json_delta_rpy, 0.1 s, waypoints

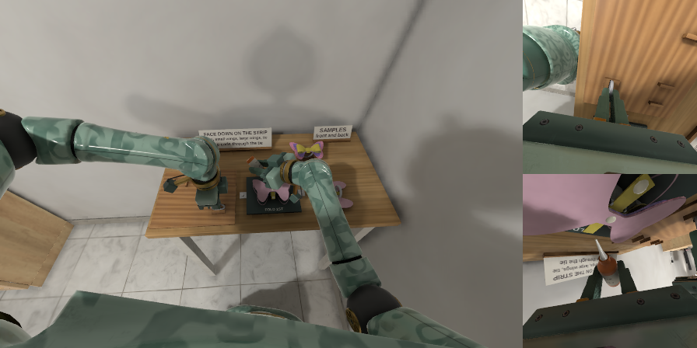R 534 73 66, 43 77 -48, -87 49 1, 27. L 402 175 39, 0 -1 -100, 98 18 0, 5. Base. Head 7 53. Camera 140 9 559, 60 7 -80, 12 -99 0

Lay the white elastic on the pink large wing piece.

{"right": {"position": {"x": 2.4, "y": 0.4, "z": -6.5}, "rotation": {"roll": 0.0, "pitch": 0.3, "yaw": -0.2}, "grip": 0.23}, "left": {"position": {"x": -0.2, "y": -0.2, "z": -0.6}, "rotation": {"roll": 0.2, "pitch": 0.0, "yaw": 0.3}, "grip": 0.05}, "base": {"forward": 0.1, "left": 0.0, "turn_left": 0.0}, "head": {"pan": -0.1, "tilt": 0.0}}
